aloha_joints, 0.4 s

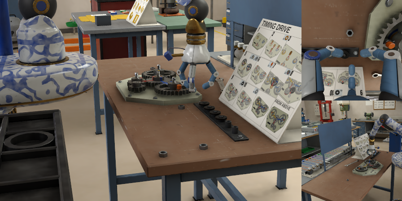R joints -11 48 -28 101 33 40 -95, 526 -78 58, -1 1 -100, 50 86 0, 45, tips 0 -31 132, 26 15 133, -26 15 132. Torso joints 580. Base. Camera 71 -1472 452, 21 94 -28, 97 -22 -3
[-0.199, 0.841, -0.489, 1.764, 0.584, 0.697, -1.660, 0.32, 0.000, -0.031, 0.132, 0.026, 0.015, 0.133, -0.026, 0.015, 0.132, 0.580, 0.000, 0.000, 0.000]

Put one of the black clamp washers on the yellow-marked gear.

[-0.150, 0.931, -0.501, 1.655, 0.619, 0.723, -1.622, 0.32, 0.000, -0.031, 0.132, 0.026, 0.015, 0.133, -0.026, 0.015, 0.132, 0.579, 0.000, 0.000, 0.000]
